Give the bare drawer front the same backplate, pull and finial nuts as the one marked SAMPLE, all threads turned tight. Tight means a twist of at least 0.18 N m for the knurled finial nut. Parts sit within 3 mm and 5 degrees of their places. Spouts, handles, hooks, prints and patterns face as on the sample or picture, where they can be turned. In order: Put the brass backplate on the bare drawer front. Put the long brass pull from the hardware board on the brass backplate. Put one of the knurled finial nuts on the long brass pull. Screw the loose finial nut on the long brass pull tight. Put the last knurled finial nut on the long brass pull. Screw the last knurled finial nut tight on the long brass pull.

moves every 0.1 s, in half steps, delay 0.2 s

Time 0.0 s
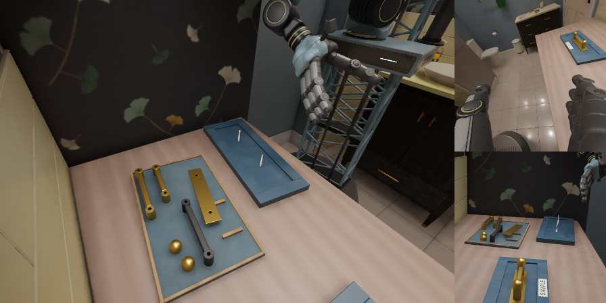C538 R579554384556549433417531453152t500408676i530590678m500590678r470590678e568416473

hold
R493502496503500504500t500503500i500497500m500497500r500497500
R481504490505502507500t500507500i500493500m500493500r500493500
R461506479509504516500t500510500i500490500m500490500r500490500
R443508470515504524500t500510499i500490499m500490499r500490499
R429510460518506530500t500509499i500490499m500490499r500490499
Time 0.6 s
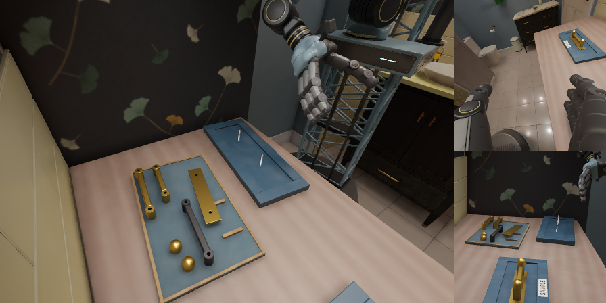C538 R575555382553554434415529455144t500415677i530582679m500582679r470582679e570416472

R421514456521506534500t500507500i500490500m500490500r500490500
R417514456521508534500t500507500i500490500m500490500r500490500
R418514454521508536500t500507500i500490500m500490500r500490500
R416516453521508536500t500507500i500489500m500489500r500489500
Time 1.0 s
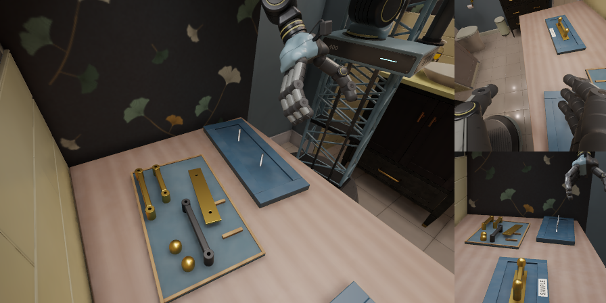C538 R559558374537572441409516461122t500424676i530569678m500569678r470569678e576414466

R416516453521508536500t500508499i500489500m500489500r500489500
R418516454521508536500t500508499i500489500m500489500r500489500
R420514455521508538500t500509500i500489500m500489500r500489500
R422516454521508538500t500509500i500495500m500495500r500495500e535516430
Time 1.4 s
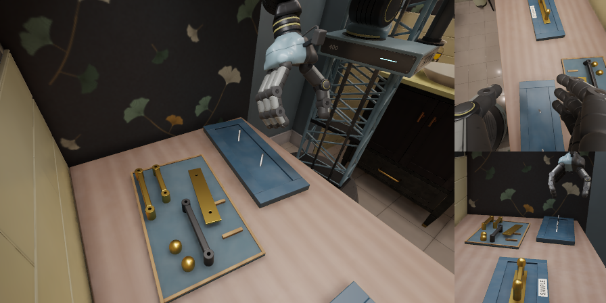C538 R541561365516586451406499467099t500434676i530556678m500556678r470556678e582414455

R420518455520508535500t500510500i500495500m500495500r500495500e527524433
R419518457520508535500t500510500e524528429
R425516458518508534500t500501500i500498500m500498500r500498500e530530426
R442514465515506531500t500511499i500492499m500492499r500492499e533528429
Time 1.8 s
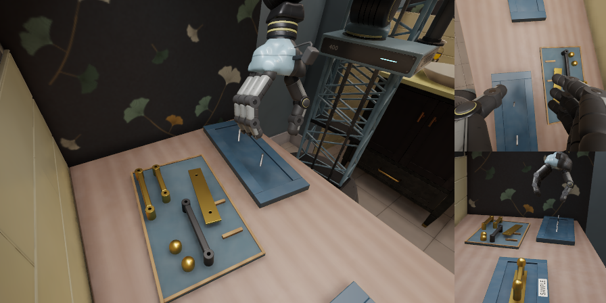C538 R525565356493593463406481470082t500444676i530549678m500549678r470549678e587419441

R457512475511506522500t500502500i500499500m500499500r500499500e534526441
R474506486506504514500
R489502494t500501500
Ri500502500m500502500r500502500
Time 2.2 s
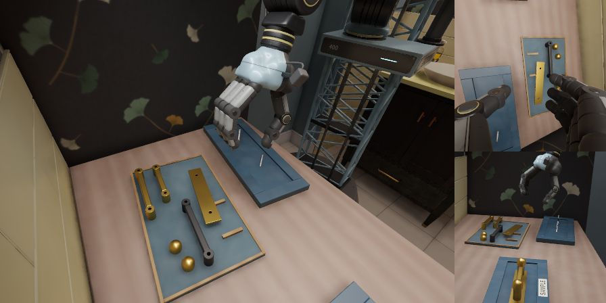C538 R515567351477593471409469472075t500448676i530546678m500546678r470546678e592424430

hold
hold
B501500500
B510500500
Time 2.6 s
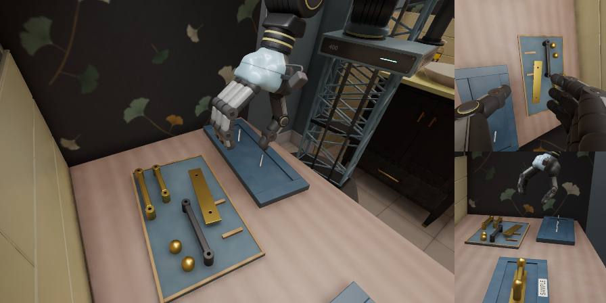C538 R515567351476593472410468472075t500449676i530548678m500548678r470548678e593424429

B525500500
B540500500
R495506497 B549500500
B549500500
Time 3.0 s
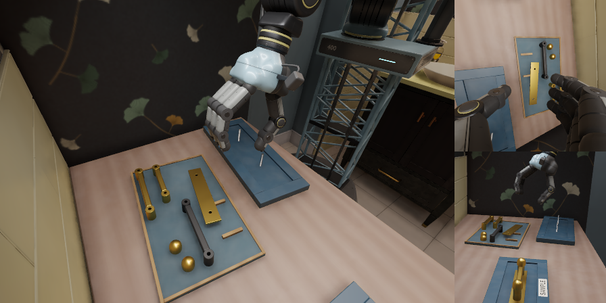C538 R508566345476593471410468472075t500450676i530548678m500548678r470548678e586424424

B541500500
B525500500
hold
hold
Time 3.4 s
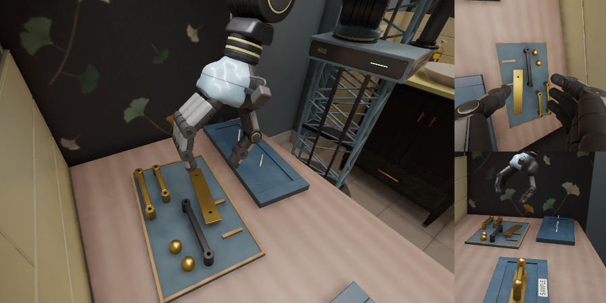C538 R496567334476593472410468472075t500450676i530548678m500548678r470548678e576424414

hold
hold
hold
hold
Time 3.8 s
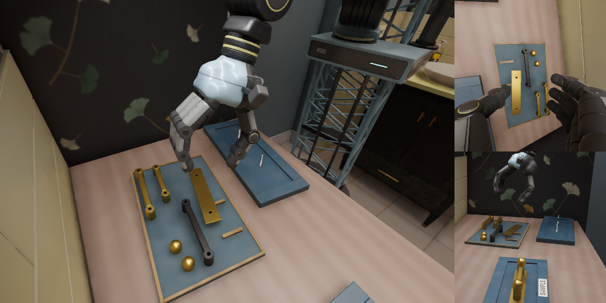C538 R496567333476593472410468472075t500450676i530548678m500548678r470548678e574424412

R499508506501500498500t500502500i500498500m500498500r500498500
R493520512505500496500t500505500i500495500m500495500r500495500
R490534522509500491500t500509500i500491500m500491500r500491500
R487542529511500488500t500511500i500490500m500490500r500490500
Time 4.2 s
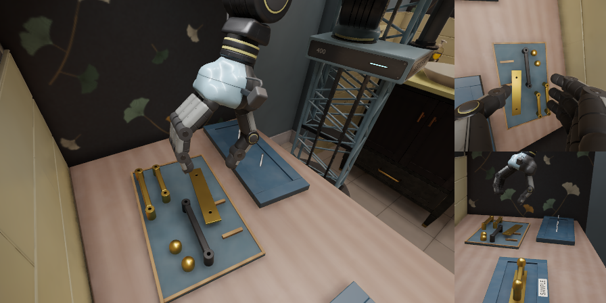C538 R496568335477593473409470471072t500451676i530546678m500546678r470546678e573425412

R482556538513500484500t500512500i500489500m500489500r500489500
R479564543515498481500t500512500i500489500m500489500r500489500
R480570546518498480500t500512500i500488500m500488500r500488500
R482566542517498482500t500501500i500499500m500499500r500499500
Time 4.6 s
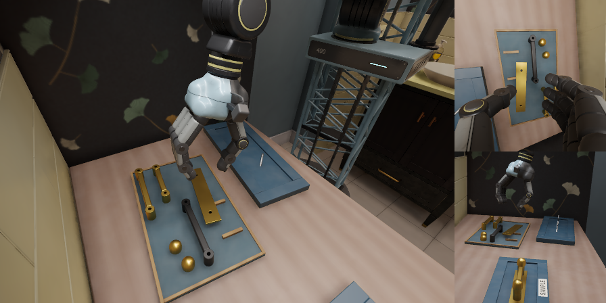C538 R493579342487597481407482469047t500464676i530534678m500534678r470534678e565432410

R485558537515500485500t500508498i500496499m500496499r500496499
R488548532511500488500t500501500i500499500m500499500r500499500
R490536524509500491500t500504500i500496500m500496500r500496500
R493524517506500494500t500503501i500496501m500496501r500496501
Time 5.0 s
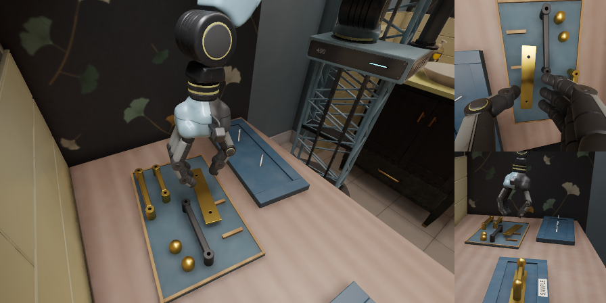C538 R490591350499600491406496467034t500471675i530528678m500528678r470528678e556442407

R496512507t500506499i500497500m500497500r500497500
R498504504501500498500t500518494i500491497m500491497r500491497
Rt500501500i500499500m500499500r500499500
hold
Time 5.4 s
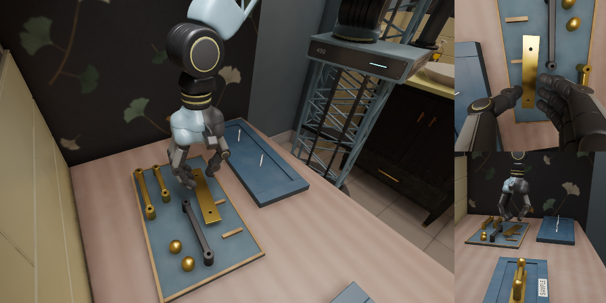C538 R489595352502600494406500467022t500478674i530523677m500523677r470523677e554445407

hold
R502510501
R503522499
R503528499
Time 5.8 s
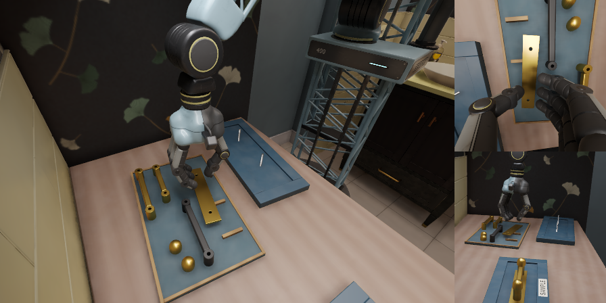C538 R489595352502600494406500467025t500475675i530523678m500523678r470523678e553445406

R501524498
R500514500
hold
R500500500
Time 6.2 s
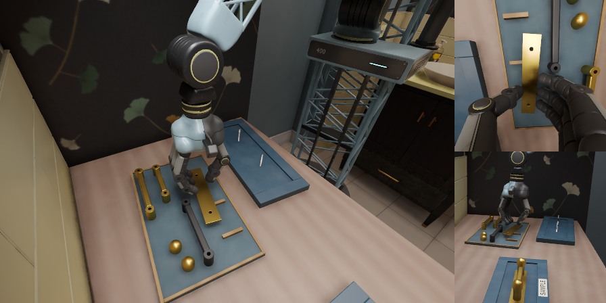C538 R489600352502600494406500467025t500475675i530523678m500523678r470523678e552448405

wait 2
R500504500
R500508500
R500512500
R500512500
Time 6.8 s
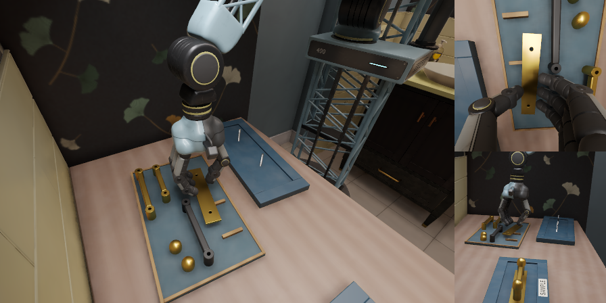C538 R489601352502600494406500467025t500475675i530523678m500523678r470523678e552449405

R500512500
R500512500
R500512500
R500510500
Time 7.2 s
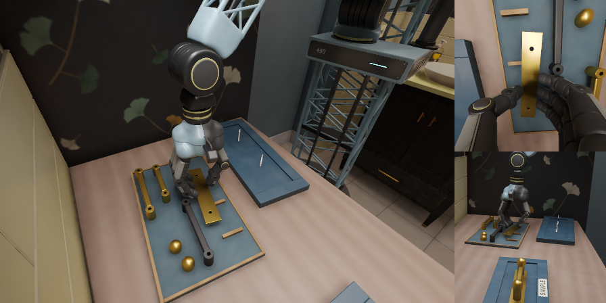C538 R489603352502600494406500467025t500475675i530523678m500523678r470523678e551450404

hold
hold
Rt500501501i500498500m500498500r500498500
R500500500t500504500i500495500m500495500r500495500
hold
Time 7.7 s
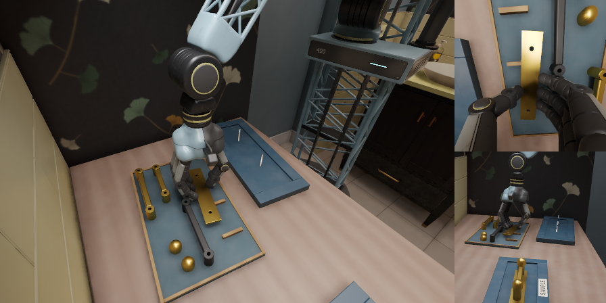C538 R489604352502600494406500467025t500475676i530523678m500523678r470523678e551451404

R502500501t500505500i500501500m500501500r500501500
R502500501t500505500i500502500m500502500
Rt500505500
Rt500505500
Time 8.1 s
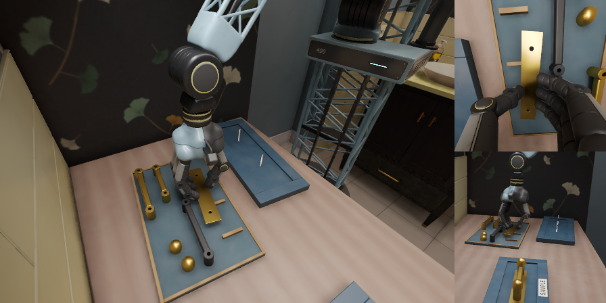C538 R490604352502600494406500467020t500479676i530522678m500522678r470522678e551451404

Rt500505500
Rt500505500
R498500499t500505500
Rt500505500
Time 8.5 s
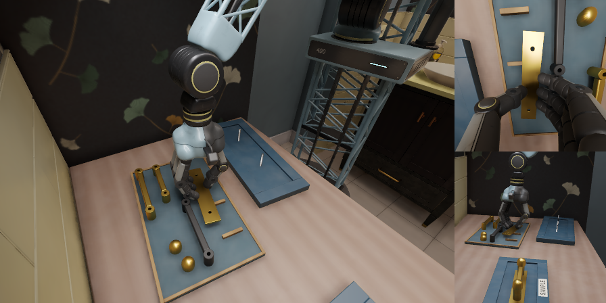C538 R490604352502600494406500467017t500483676i530523678m500523678r470523678e551451404

Rt500501500i500499500m500499500r500499500
Rt500510495i500493498m500493498r500493498
R500500500t500521489i500487496m500487496r500487496
Rt500529483i500482493m500483493r500484494
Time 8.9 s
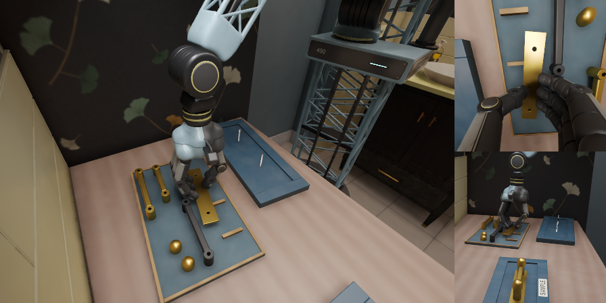C538 R489604352502600494406500467013t500486676i530523678m500522678r470522678e551451404

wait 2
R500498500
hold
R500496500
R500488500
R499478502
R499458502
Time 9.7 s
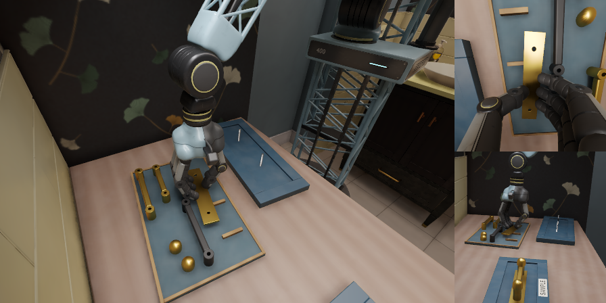C538 R489603352502600494406500467013t500486676i530522678m500522678r470522678e551450404

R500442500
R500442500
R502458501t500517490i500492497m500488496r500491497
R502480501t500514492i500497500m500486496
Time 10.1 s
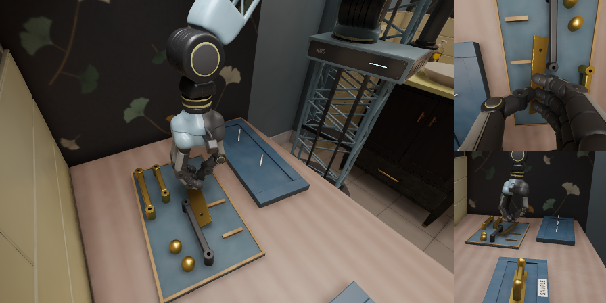C538 R489593352501600494406499467000t500500669i530507672m500517676r470508673e554444407

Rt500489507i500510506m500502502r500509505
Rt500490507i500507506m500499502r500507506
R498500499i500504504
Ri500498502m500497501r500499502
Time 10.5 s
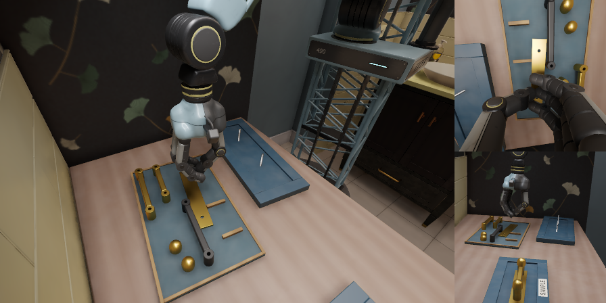C538 R490591352502600494406500467000t500495673i530511677m500519677r470512676e555442408

R500500500t500491500i500502500m500496500r500501500
R497504501502500501500t500489500i500506500m500499500r500505500
R492508498502498501500t500487500i500509500m500505500r500508500
R486514497504498502500t500488500i500510500m500508500r500510500
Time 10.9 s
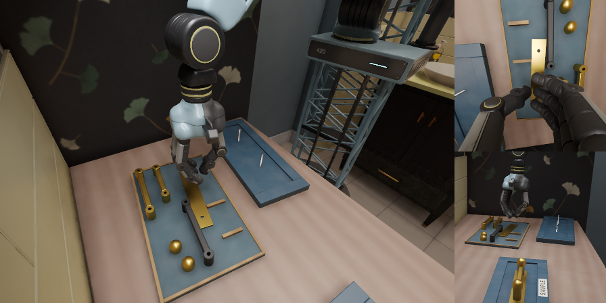C538 R489591352502600495406500467005t500487675i530513678m500515678r470513678e555443407

R481516497506496501500m500507500
R481518497506496501500t500495500
R481516497505496503500i500502500
R485512499
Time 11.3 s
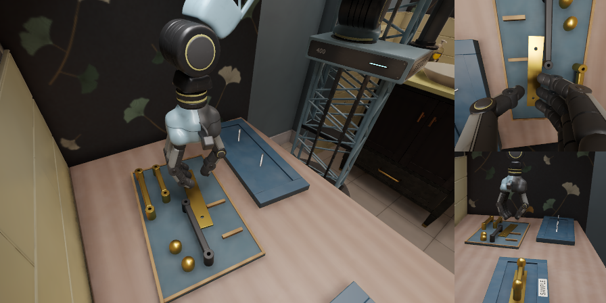C538 R486594351501600498406500465024t500476676i530522678m500523678r470523678e554447404

R492508498
R496504498502500501500
hold
R500500500
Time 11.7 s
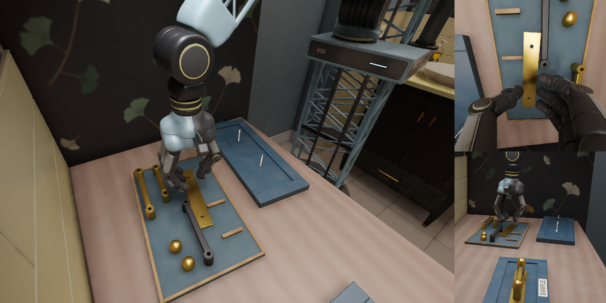C538 R484596351500600500407500464025t500475676i530523678m500523678r470523678e553450403

hold
hold
hold
R500508500
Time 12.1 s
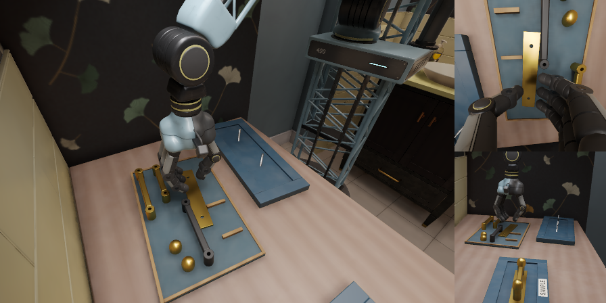C538 R484596351500600500407500464026t500475676i530523678m500523678r470523678e553450403

R500518500
R499528502
R500528500
R500526500
